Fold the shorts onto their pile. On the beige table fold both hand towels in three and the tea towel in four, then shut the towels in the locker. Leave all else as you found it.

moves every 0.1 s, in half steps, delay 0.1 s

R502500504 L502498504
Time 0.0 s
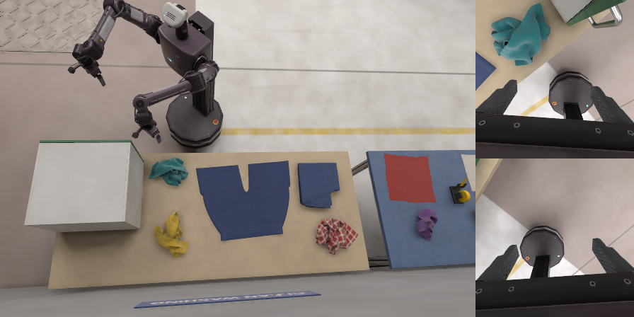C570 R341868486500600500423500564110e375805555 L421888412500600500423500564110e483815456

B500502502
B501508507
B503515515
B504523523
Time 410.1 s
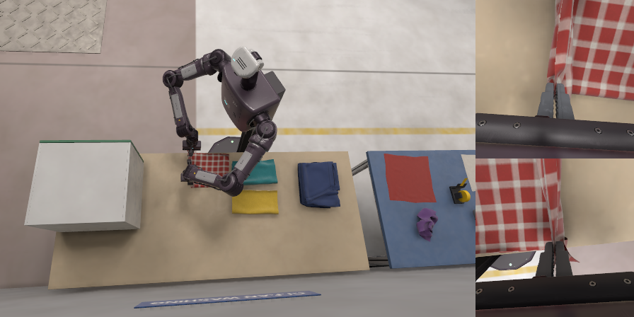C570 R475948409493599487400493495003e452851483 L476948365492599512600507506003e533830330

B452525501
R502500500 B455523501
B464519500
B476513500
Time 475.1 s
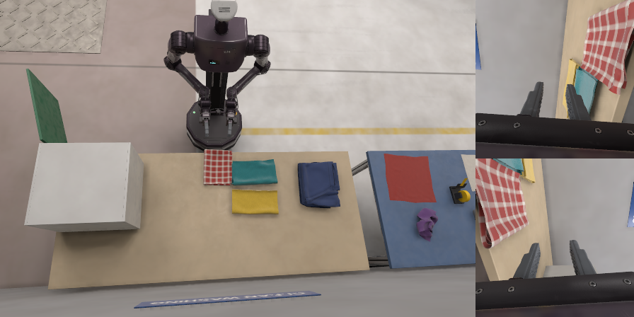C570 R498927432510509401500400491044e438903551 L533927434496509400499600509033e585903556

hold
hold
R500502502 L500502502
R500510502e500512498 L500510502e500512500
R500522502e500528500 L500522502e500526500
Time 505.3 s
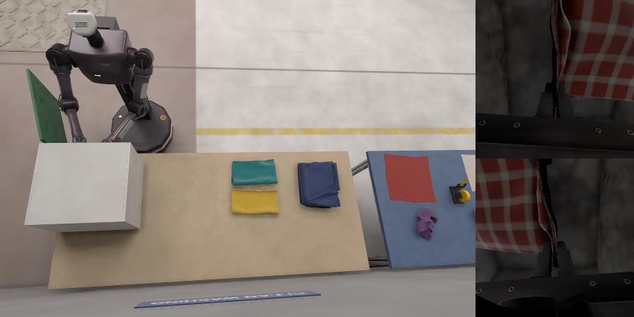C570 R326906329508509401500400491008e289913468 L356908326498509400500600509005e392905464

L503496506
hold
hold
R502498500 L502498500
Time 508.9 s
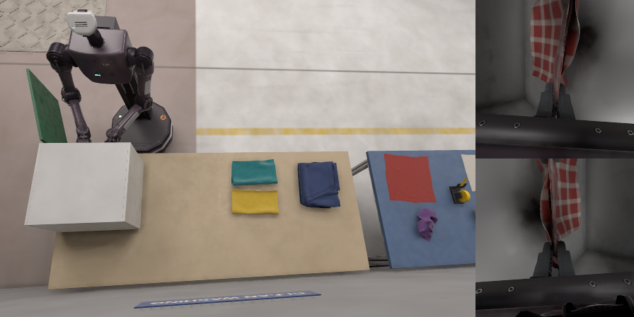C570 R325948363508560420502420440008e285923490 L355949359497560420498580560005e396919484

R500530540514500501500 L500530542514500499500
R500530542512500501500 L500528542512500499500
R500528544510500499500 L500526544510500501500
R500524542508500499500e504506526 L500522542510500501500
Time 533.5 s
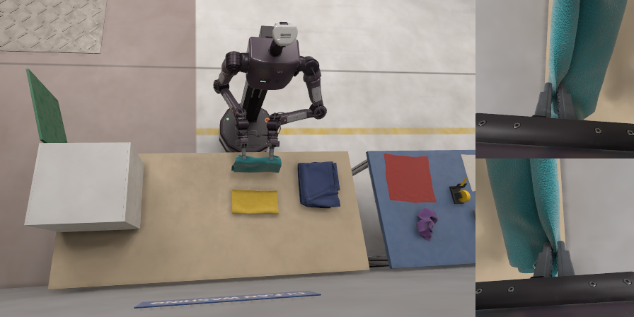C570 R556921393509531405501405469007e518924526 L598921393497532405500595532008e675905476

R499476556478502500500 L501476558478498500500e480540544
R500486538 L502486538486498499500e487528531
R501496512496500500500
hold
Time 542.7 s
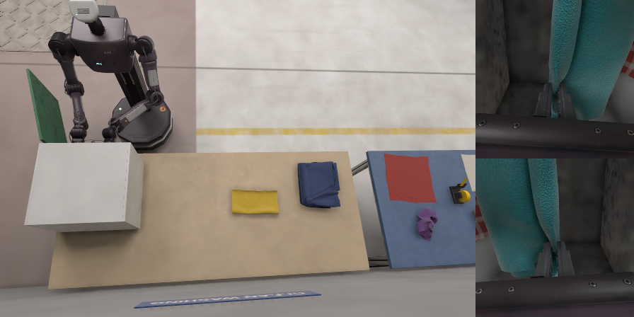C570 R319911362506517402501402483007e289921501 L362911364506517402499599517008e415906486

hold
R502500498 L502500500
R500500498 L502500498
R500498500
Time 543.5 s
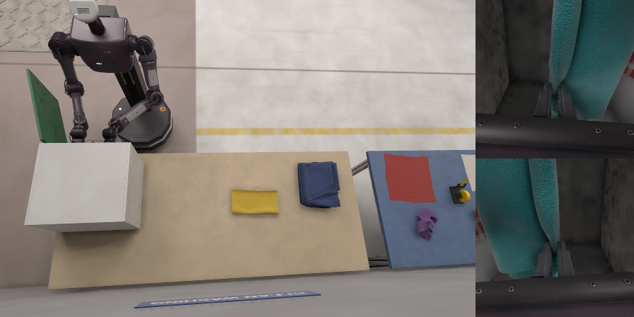C570 R320912362506517402501402483007e289920500 L362911364506517402499599517008e415906485

hold
hold
hold
hold
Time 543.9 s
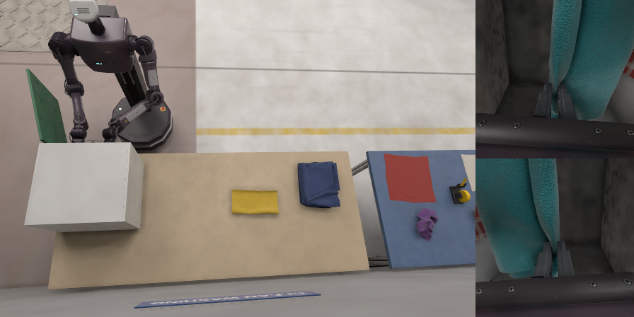C570 R320911362506517402501402483007e289920500 L362911364506517402499599517008e414906485

hold
hold
hold
hold
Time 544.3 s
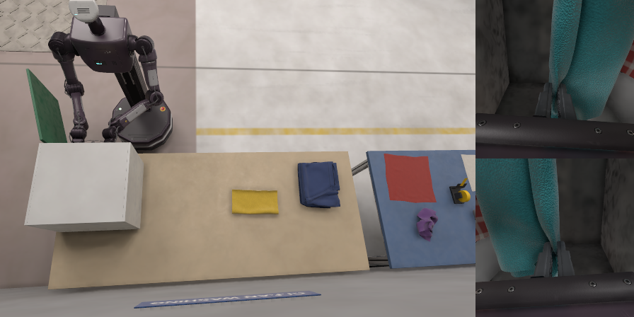C570 R320911362506517402501402483007e289920500 L362911364506517402499599517008e414906485

R501498472 L503498472
R503500443 L505500443
R504504435 L504504437
R503508447 L503508447
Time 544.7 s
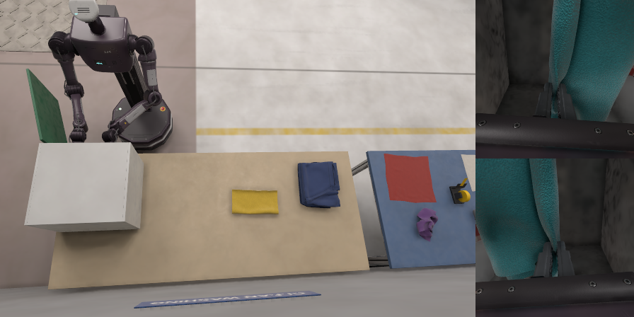C570 R320911356506517402501401483007e290918495 L362911357506517402499599517008e411904482

R501506466 L503506466
R500508480 L502508480
R501520490502500502500 L503520490502500500500
R501536494506500501500 L502536496506498501500
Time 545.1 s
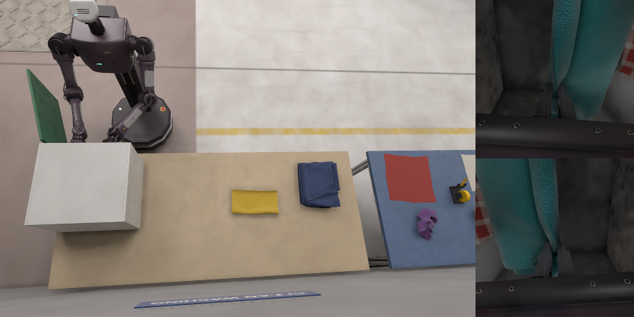C570 R321914346506517402501402483007e293914487 L363914348506517402499599517008e406900478

R502548498510500501500 L502546500510498501500
R500550502512500501500 L500548504512500501500
R499544512514500501500 L501544512516500500500
R498540522518500500500 L500540522518500500500
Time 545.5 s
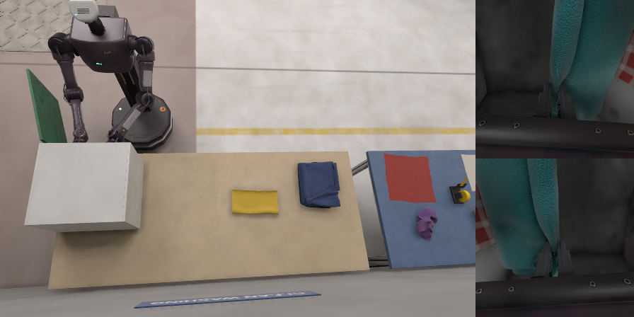C570 R321924345506524403502403476007e293913486 L363924347506524403498597524008e402900478

R499536532520500502500 L501538532520500502500
R500536538522500502500 L502536538522500502500
R500536540522500502500e505510514 L502536540522500500500
R498536540522500502500 L500536540522500500500
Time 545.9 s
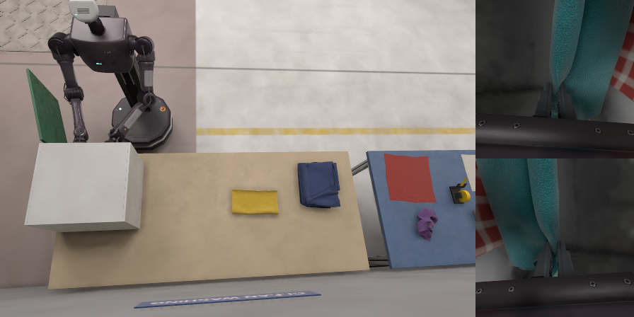C570 R320932351506538408503408462007e292915489 L363933353506538408497592538008e404903481

R500536538522500500500 L500538538524500502500
R497536534522502500500 L499536534524500502500
R499538532524500502500 L499536534522500502500
R499538532524500502500 L499536534522500502500
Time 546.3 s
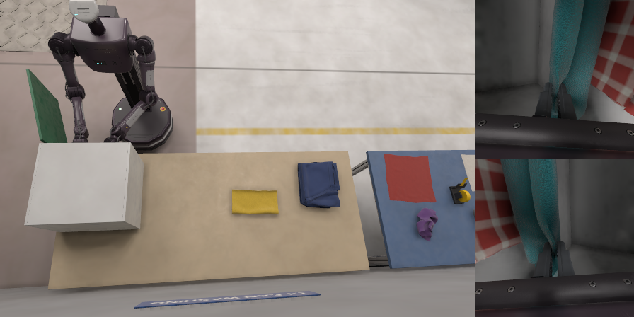C570 R320941359505553415503415447007e293917493 L362941360505554416497584553008e406906484

R499538532524500502500 L499538534524500502500
R499538532522500502500 L499536532524500502500
R499538530522500502500 L501538528522500500500
R498538526520500500500 L500538526520500500500
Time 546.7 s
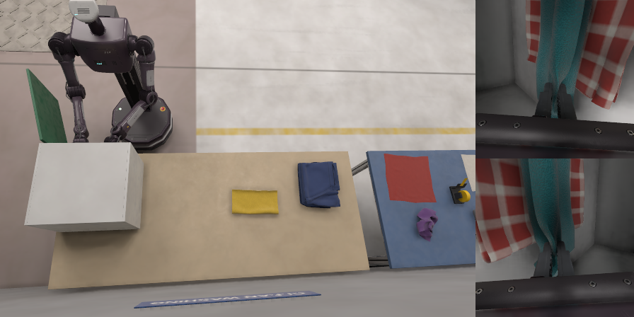C570 R319950365505567426504426433007e293918494 L362949367504567426496574567008e405908486

R500522516512500501500 L500522518512500501500
L501506508
R500498504502500500500 L502498502502500500500
L502498502
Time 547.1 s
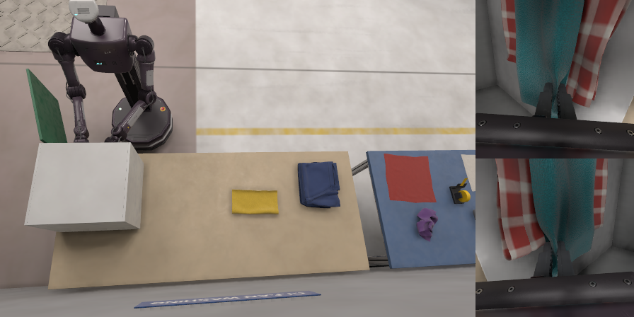C570 R319955368504574433505433426007e294918494 L362955371504574433495568574008e403909487

hold
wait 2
R500496502
L502496504
hold
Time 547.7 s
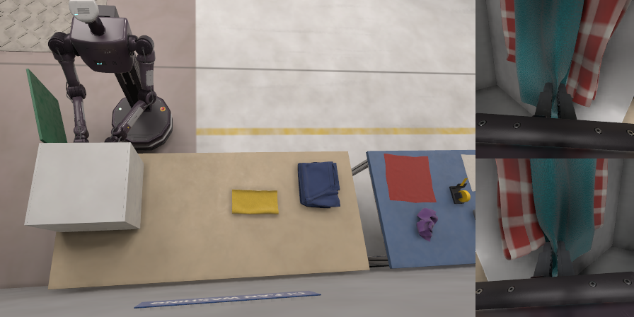C570 R319955369505574433505433426007e294918494 L362955370504574433496567574008e403909487

hold
hold
R499494512500500500515 L499494512500500500514
R498488520500500500526 L500490520500500500526
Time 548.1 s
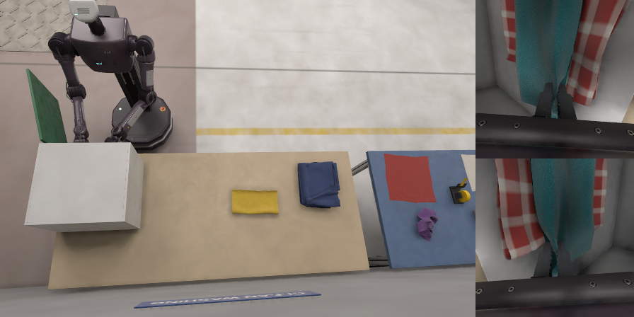C570 R319955369505574433505433426007e294918494 L362955371504574433496567574008e403909487

R498486526 L500486524
R500486526500500502527 L500484526
R500486524 L500484524
R500484522 L498486524500500500516
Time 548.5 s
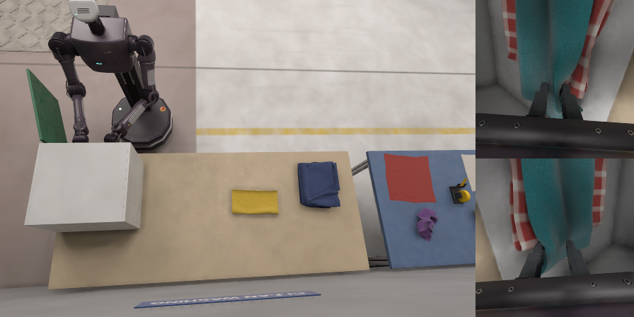C570 R319952374504574433505433426034e292920498 L362952376504574433496567574026e406911490

R500484522e505506512 L498484524
R498484524e505506512 L500482522
R500482524 L500482522
R500482522500500500503 L498480522
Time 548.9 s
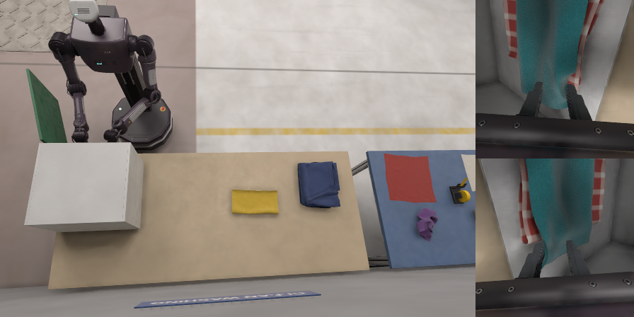C570 R318949378504574433505433426034e292921501 L361949380504574433496567574035e409913493

R500482520 L500480520
R500480520 L500482520500500500503
R500480520 L500482520
R500480520 L500480520
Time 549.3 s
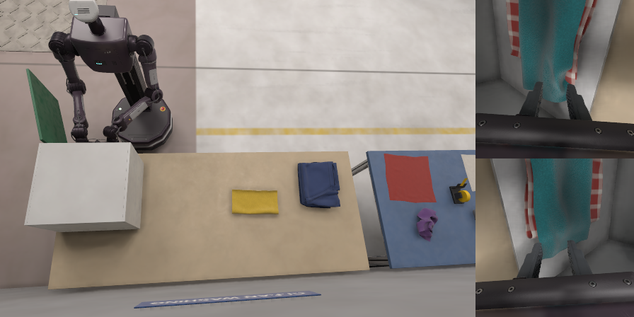C570 R318945383504574433505433426037e290922504 L361945385504574433496567574035e411914494

R498480520 L500480520
R498480518 L500480520
R500478518 L500478518
R500478516 L500478516
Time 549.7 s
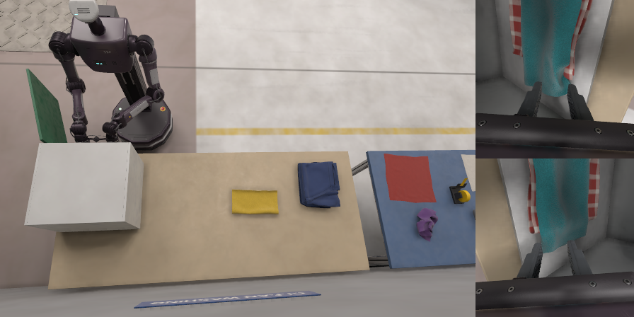C570 R318941386504574433505433426037e289923507 L361941389504574433496567574038e414914496

R501486512 L501486510
hold
hold
hold
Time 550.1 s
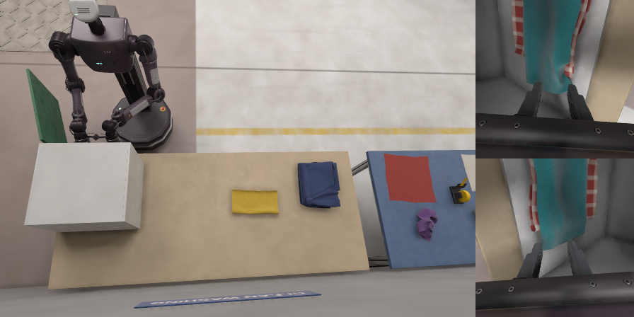C570 R318939388504574433505433426037e288923508 L360939390504574433496567574038e414915496

R499494534504500500503 L499494536504500502503
R496488567506500497504 L497488571506500501504
R496484581506498497500 L496486585506502501500
R496486581506498499506 L498486583506502501504
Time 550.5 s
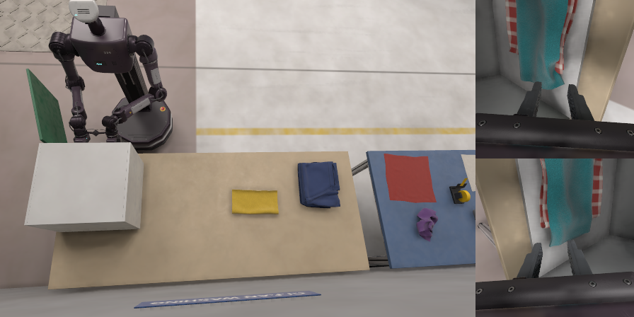C570 R317937397505576435504435424037e286925512 L360937399503576435495565576042e417916499

R495490579508500499500 L497488579506500501500
R497490577508500499500 L495490577508500503500
R497488577508498499500 L495488579508502503500
R497488573508498499500 L497488577506502501500
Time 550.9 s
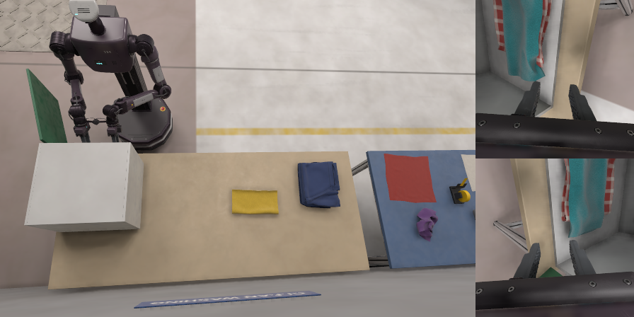C570 R316935414506579439505439421043e282926524 L359935416501579439495561579042e423918505

R498492546 L499492548
L500498516502500500500
R500502500
hold
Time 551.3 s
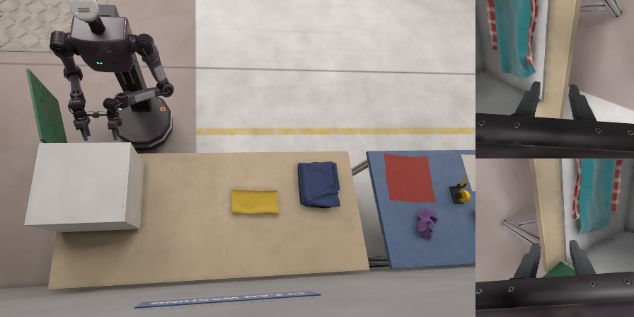C570 R316933422507581441505441419043e280925530 L358933425500581441495559581042e427918508

hold
hold
R501498506 L501498506
L498498504
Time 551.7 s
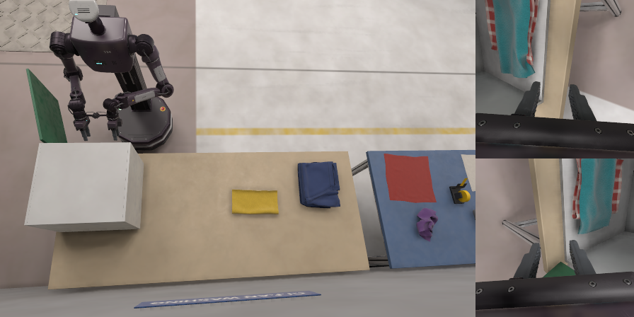C570 R316934422507581441505441419043e280926530 L358934425500581441495559581042e427918508

hold
hold
hold
R502498504
B500501500
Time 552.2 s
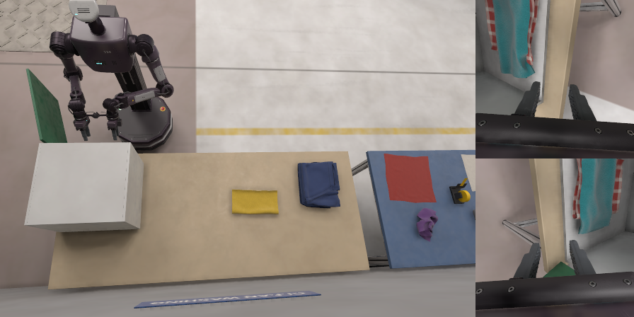C570 R316934422507581442505441419043e280925531 L358934425500581441495559581042e427918507

B501504500
B502509500
B503514500
B505519500
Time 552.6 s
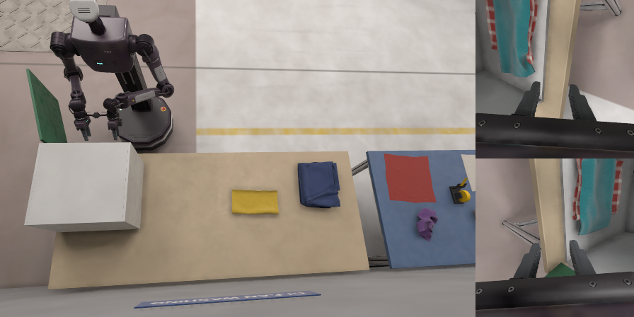C570 R317934422507581441505441419043e281925530 L359933425501581441495559581042e429918507

R504498502 B506524499
B507528499
B507532500
B508536500
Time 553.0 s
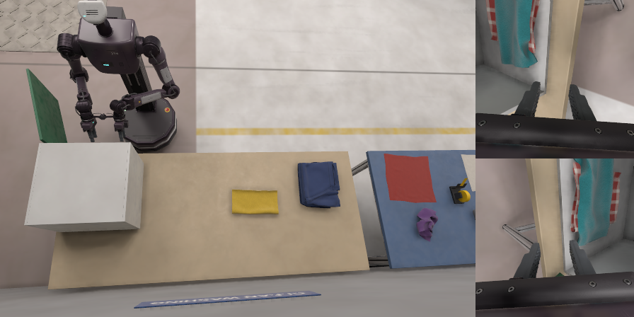C570 R327934420507581442505441419043e291925528 L370934422500581441495559581042e439918505

B510540499
B511544499
B511548499
B512552499
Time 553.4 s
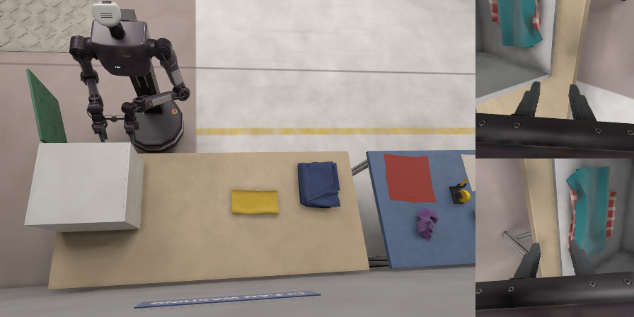C570 R345934417507581441505441419043e309925525 L387933419500581441495559581042e456918502

B513555499
L502498504 B514558499
B515560499
B515563499
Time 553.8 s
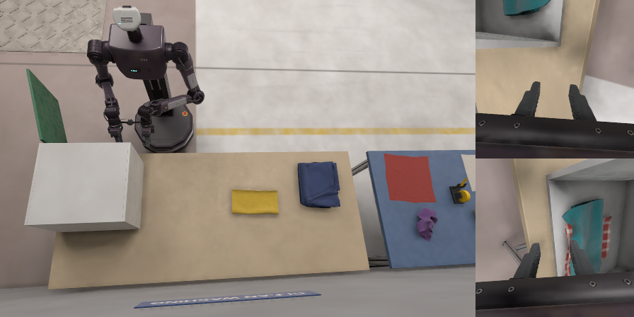C570 R369934413507581441504441419043e333925521 L411933415500581441496559581042e480918497

B515565499
B516567499
B517568499
B517570499
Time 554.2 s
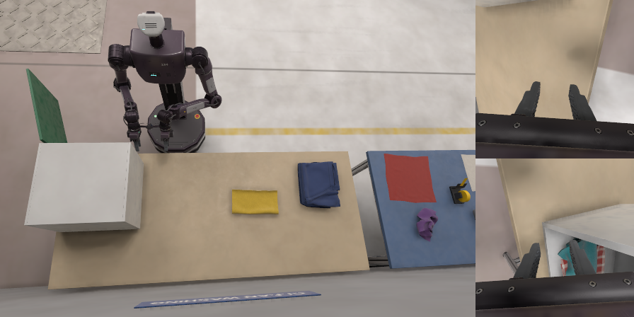C570 R397934407507581441504441419043e362925516 L439933410500581441496559581042e509918492

B516571499
B517572499
B517572499
B517571499
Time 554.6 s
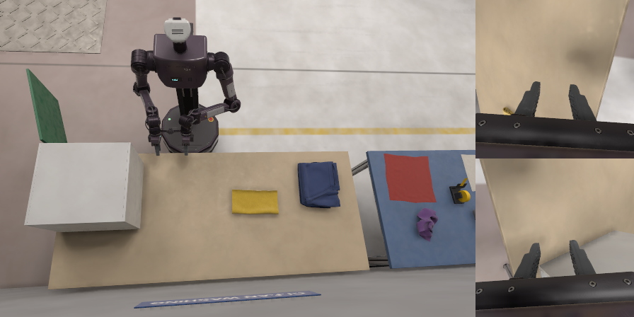C570 R428934402506581441504441419043e393925510 L470933404500581441496559581042e540918486

B517571499
B517571499
B517570499
B516569499
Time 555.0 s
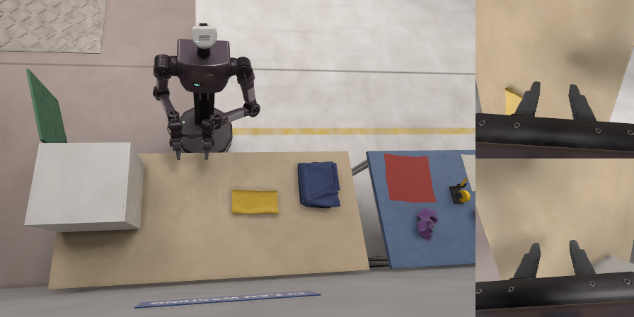C570 R459934396506581441504441419043e425925505 L502934398499581441496559581042e572918479

B516567499
B516565498
B515563499
B514561499
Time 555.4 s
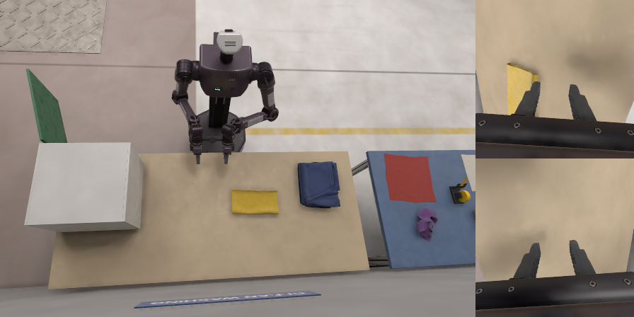C570 R489933390506581441503441419043e455925499 L532933392499581441497559581042e602918473

B514558499
B513555499
B512551499
B511548499
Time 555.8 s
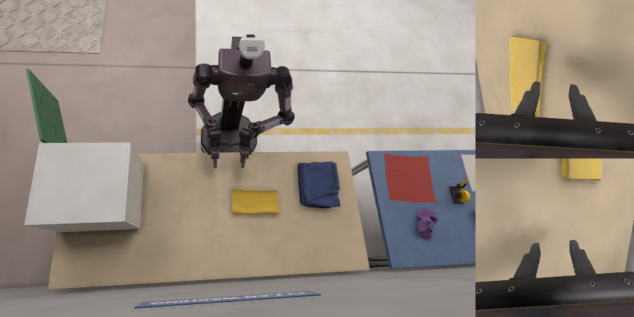C570 R515934385506581441503441419043e481925494 L557934387499581441497559581042e628918468

B511545499
B510541500
B509536500
B508532499
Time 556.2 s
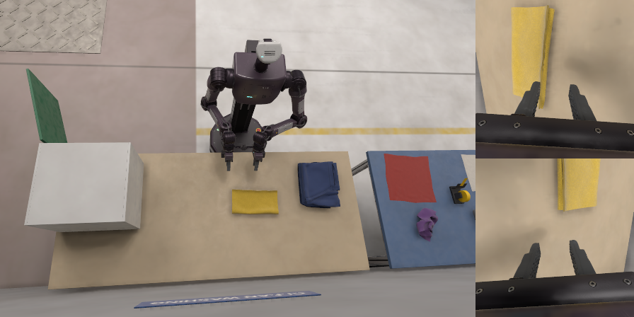C570 R535934381505581441503441419043e501925490 L577933383499581441497559581042e648918463

B507528499
B505523500
B504519500
B503514500
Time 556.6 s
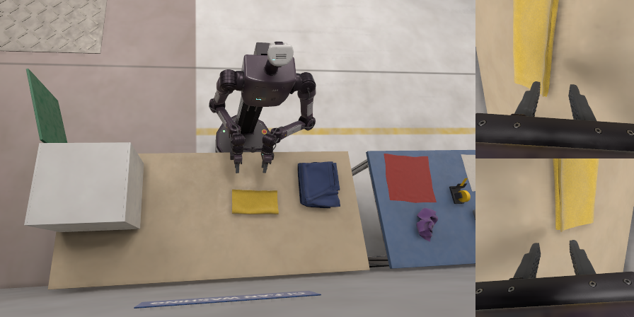C570 R547934378505581441503441419043e513925488 L590934380499581441497559581042e660918461

B502510500
hold
hold
hold
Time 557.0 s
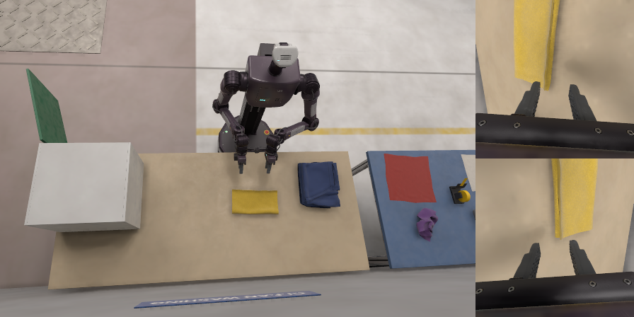C570 R552934377505581441503441419043e518925487 L594934379499581441497559581042e665918460

hold
hold
hold
R510508479506500499503 L510508477506500501503
